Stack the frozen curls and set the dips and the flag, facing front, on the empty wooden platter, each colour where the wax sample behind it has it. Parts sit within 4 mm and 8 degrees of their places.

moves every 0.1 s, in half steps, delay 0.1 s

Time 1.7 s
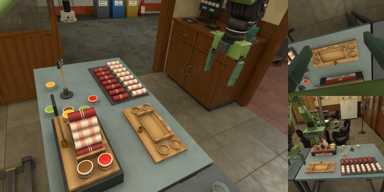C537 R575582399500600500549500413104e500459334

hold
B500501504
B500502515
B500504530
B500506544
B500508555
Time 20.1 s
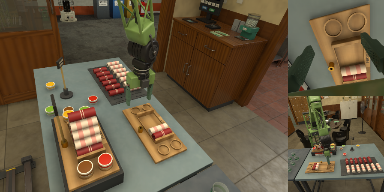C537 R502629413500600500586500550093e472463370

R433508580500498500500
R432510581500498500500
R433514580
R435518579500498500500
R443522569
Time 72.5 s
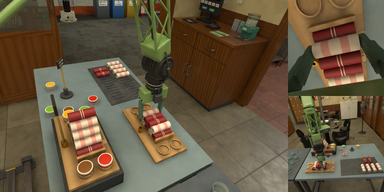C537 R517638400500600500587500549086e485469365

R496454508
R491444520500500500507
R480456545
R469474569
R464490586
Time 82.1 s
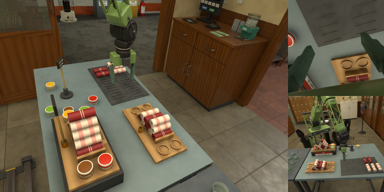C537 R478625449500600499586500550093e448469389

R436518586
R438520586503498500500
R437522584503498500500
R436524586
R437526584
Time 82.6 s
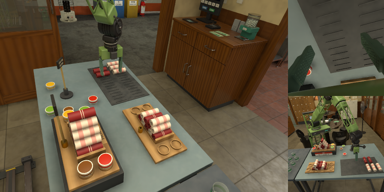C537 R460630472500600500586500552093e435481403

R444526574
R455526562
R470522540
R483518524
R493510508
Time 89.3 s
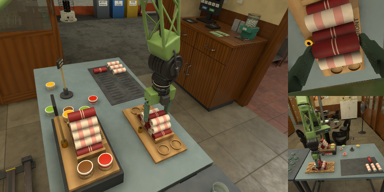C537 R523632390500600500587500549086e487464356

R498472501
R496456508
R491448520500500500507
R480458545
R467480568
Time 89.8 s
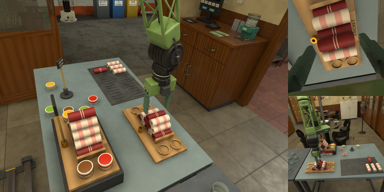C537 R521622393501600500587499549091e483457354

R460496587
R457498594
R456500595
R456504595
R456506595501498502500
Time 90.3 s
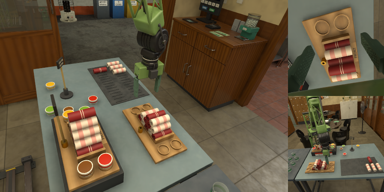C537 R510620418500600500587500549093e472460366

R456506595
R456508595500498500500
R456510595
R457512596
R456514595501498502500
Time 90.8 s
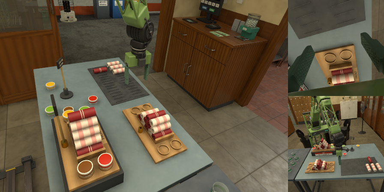C537 R498622444500600499587500550093e462468381

R456514595
R457516594502498499500
R457518594
R456520592
R457520594
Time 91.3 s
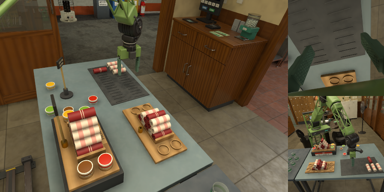C537 R485627473500600500586500551093e451483398

R457522594500498500500
R456524592
R458526591
R463526579
R472526564
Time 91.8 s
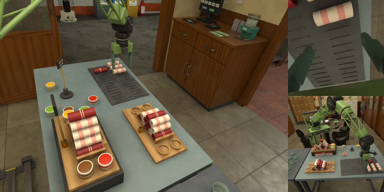C537 R473634497500600499585500552093e442501411

R481524544503500500500
R489518524
R495508509
hold
hold
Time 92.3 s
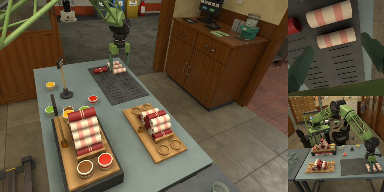C537 R470638504500600500585500552093e440507415

R502500499
R502504499
R500518500
R500532500
R500538500
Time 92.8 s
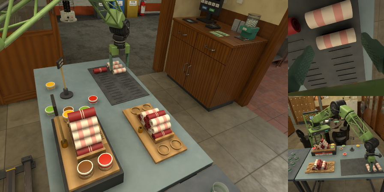C537 R471640504500600500585500552093e441508415

R500534500
R500524500
R500514500
hold
hold
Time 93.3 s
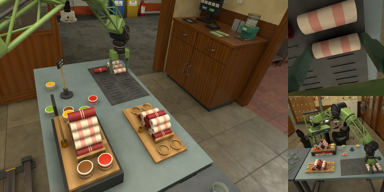C537 R471647504500600500585500552093e441513417

R500500500500500500482
hold
hold
hold
R502498499
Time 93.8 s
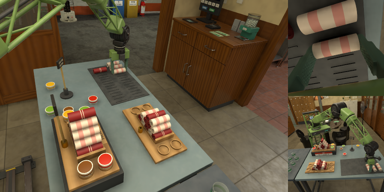C537 R471647504500600500585500552078e441513417

R503486495
R507474484
R517462458
R530458432
R540458416
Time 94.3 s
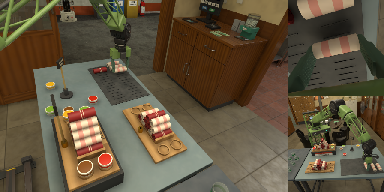C537 R475640495500600500585500552077e444502411

R544464408
R543468404
R543468404
R543470404498502501500
R546472404
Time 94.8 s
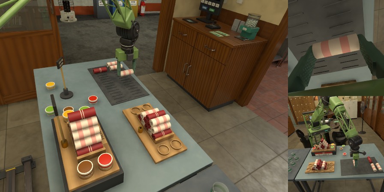C537 R485631471500600501586500552077e451486400

R544474402
R544474402499502498500
R544476402
R544480402
R546482401498502501500
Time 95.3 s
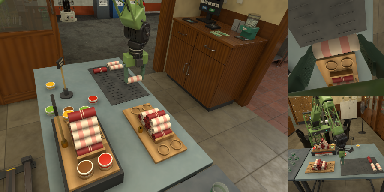C537 R497624444500600501586499550077e460471385

R546484401
R546486401
R546486401
R545488399500502500500
R544492402
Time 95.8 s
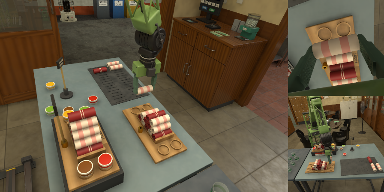C537 R510620417500600500587500550077e470461369

R539498412
R533506427497500500500
R524512450
R511516473
R504510489
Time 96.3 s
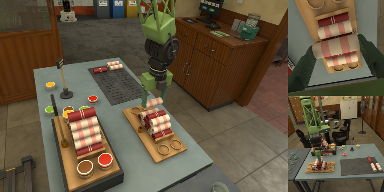C537 R519622397500600500587500549077e479457357

hold
hold
hold
R501514502
R501526502
R500532500
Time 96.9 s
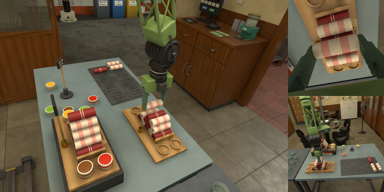C537 R519624397500600500587500549077e481460358

R500530500
R500526500
R500520500
R500510500
R500506500500500500509
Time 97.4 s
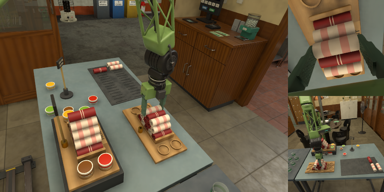C537 R519631397500600500587500549077e484464360

hold
hold
hold
R500498500
R500486500
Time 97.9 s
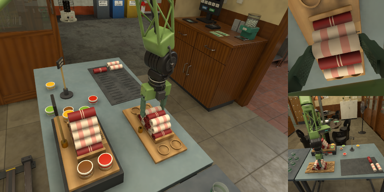C537 R519632397500600500587500549086e484464360

R500470503
R495454509
R489448522500500500507
R478460549
R465480575
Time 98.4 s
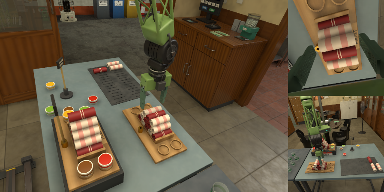C537 R517621400500600500587500549089e479458358

R456496592
R454500596
R454502596
R454504599
R453504597
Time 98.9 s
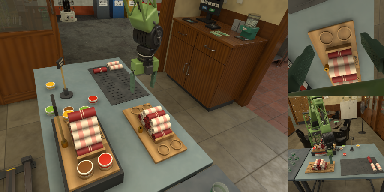C537 R505620426500600499587500549093e468461371

R453508597501498502500
R456510598
R454510596502498499500
R454510596
R454512596
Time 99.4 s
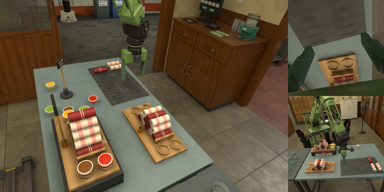C537 R493622453500600500586500550093e458470385

R454516596500498500500
R456516598
R454518596
R454520596
R454520596503498500500
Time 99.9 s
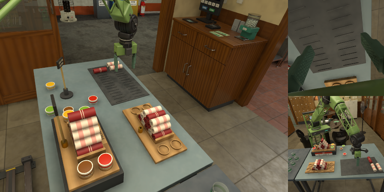C537 R480627479500600499586500551093e448484400

R454522596
R456524595
R457526594
R461526583
R467526568
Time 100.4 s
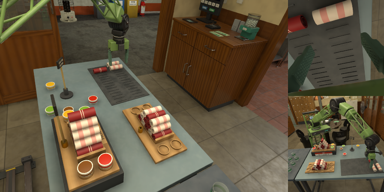C537 R468633505500600500586500552093e439503413

R480524545
R489520524
R496508511
hold
hold
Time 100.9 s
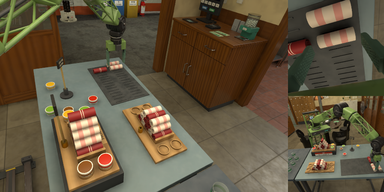C537 R464638514500600500586500552093e436515419

hold
R500518500
R500534500
R501540502
R501532502
R500524500
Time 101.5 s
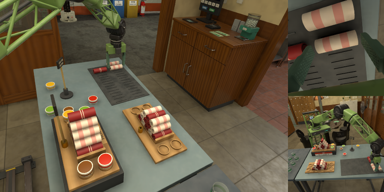C537 R464644514500600500586500552093e436519420

R500516500
hold
R500500500
R500500500500498500482
hold
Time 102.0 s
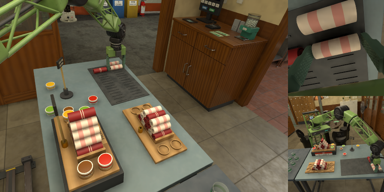C537 R464647514500600500586500552093e436521421

hold
hold
hold
hold
R500498497
R502488493
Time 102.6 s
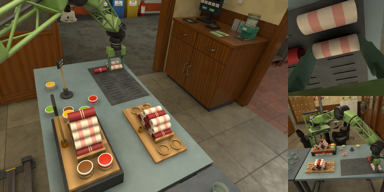C537 R464647514500600500585500552077e436521421

R507474484
R520466458
R533462432
R540462416498502501500
R542468409
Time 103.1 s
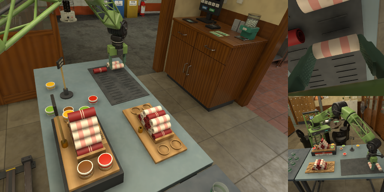C537 R468640505500600501585500552077e439509416

R547472405
R546470404
R546472404
R546476404
R547478405500502500500
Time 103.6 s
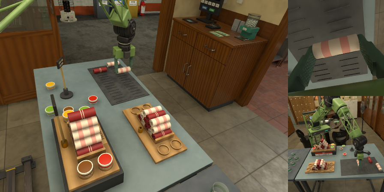C537 R480632479500600500586500552077e448489402

R547476405
R546478404
R544480402497502500500
R546482404
R546482404
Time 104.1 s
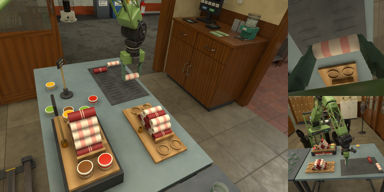C537 R493626453500600501586500550077e458474388

R547484403
R547486403500502500500
R547486403
R547488403
R547490403
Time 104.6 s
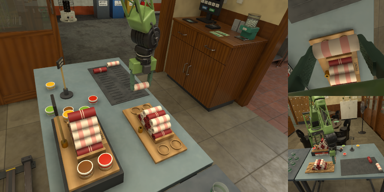C537 R506622426500600501587500549077e468463372

R547492403
R546490401497502500500
R546492404
R542500415
R535504428500500500500
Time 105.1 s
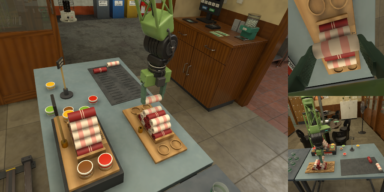C537 R519620399500600500587500549077e479456357

R524506450
R513510469
hold
R502502499
hold
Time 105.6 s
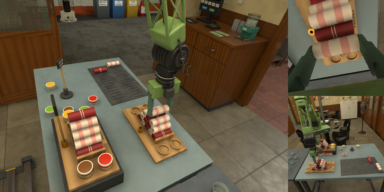C537 R524622387500600500587500549077e485456350

hold
R500506500
R500512500
R501516502
R501516502
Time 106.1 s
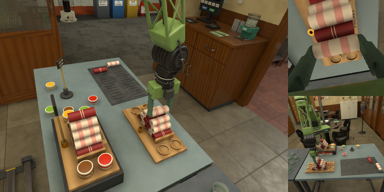C537 R524623387500600500587500549077e485457351

R500512500
hold
R499502498
R500502500500500500509
hold
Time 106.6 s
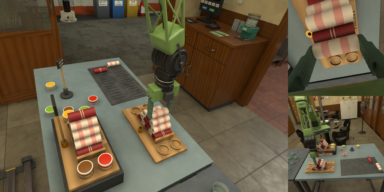C537 R524625387500600500587500549077e486459352

hold
hold
R500498500
R500486500
R498472501
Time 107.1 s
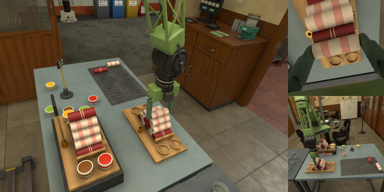C537 R525625387500600500587500549086e486459352

R495456509
R489448522500500500507
R477460547
R465484575
R456500592
